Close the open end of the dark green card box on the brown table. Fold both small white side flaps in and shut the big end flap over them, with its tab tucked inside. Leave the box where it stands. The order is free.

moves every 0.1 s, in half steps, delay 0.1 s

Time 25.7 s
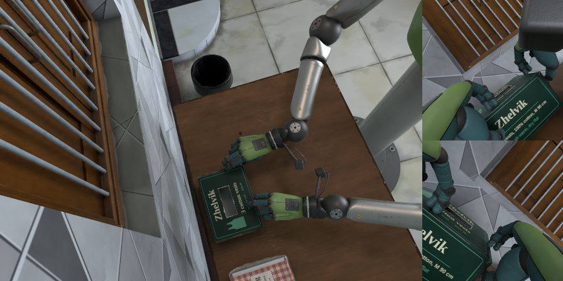C569 R496752320439576479429435472041t516517625i523572625m507574625r490540566l479539560e570716416 L514752288432573503573568497040t515481625i524425625m507426625r490460566l479461560e648724274

R517446551498482486500t503484499i501516500m500513500 L506482501t500503500i500497501m499505500
R520446561498482486500t498484500i500519500m500517500 L524456499501498492500t500508500i500492500m499497500
R520446561498482488500t497485500i500519500m500517500e472466597 L544434500500496486500t500514500i500487500m500483501e526442429
R520446561498482488500t497486499i500514500m500518500 L556428502500496484500t500517500i500484500m500476501e529428421
R520448561498482486500t498489498i500510499m499513499 L558430502500496484500t500518500i500482500m501476500e526428431
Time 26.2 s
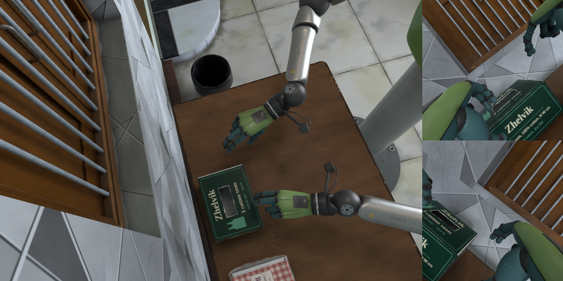C569 R502738334453582468428443460084t516496625i524595626m507596626r490540566l479539560e564711440 L521742288438578501578562498058t515491625i524415625m506420625r490460566l479461560e651717265

R520448561500482486500i500508499 L556430502500496484500t500518499i500484500m500479500
R518452557500484488500m500503500 L552434501500496484500t501512498i500489499m500486500
R511470536499490492500 L532460500i500494499m500492500
hold
hold
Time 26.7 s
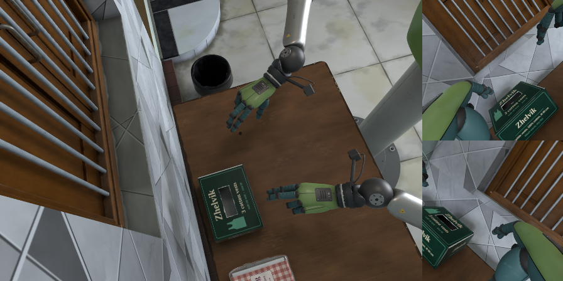C569 R507727347466586462429450451096t515487623i524606624m507607625r490540566l479539560e559699461 L533728288447585499585553501096t515511623i524395624m506394626r490460566l479461560e657700250

Lt500501500
hold
R500500500
hold
L500498500
hold
